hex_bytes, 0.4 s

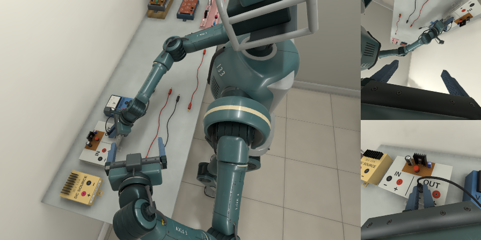R -357 847 435, -69 70 -18, -26 -1 97, 12. L -141 512 227, -16 41 90, -99 -8 -14, 110. Base. Camera 909, -5 86 51, 100 5 0

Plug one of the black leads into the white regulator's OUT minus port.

7F87FE7F8800800800C31800800800800800800000800800800
